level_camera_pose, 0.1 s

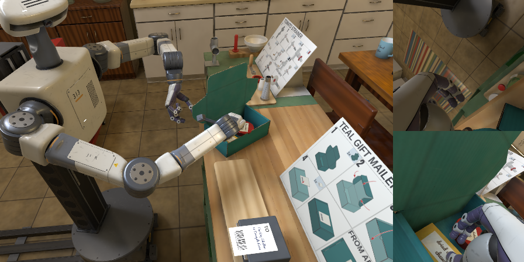R 110 711 795, 1 95 31, 43 -28 86, 18, tips 15 29 125, 24 62 126, 7 63 125, -10 40 66, -21 39 59. L -62 637 816, 64 65 -42, 76 -60 23, 41, tips 15 -19 124, 24 -75 125, 6 -74 125, -10 -40 66, -21 -39 60. Base. Camera 763, -2 66 75, 100 4 0
R528678449501595531543472586018t500500500i500500500m500500500r500500500l500500500 L485659454564565458576440523041t500500500i500500500m500500500r500500500l500500500 B500500500

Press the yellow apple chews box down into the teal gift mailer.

R528677448505593535530465589007t500506498i499497499m500497499 L485659454564565458576440523040
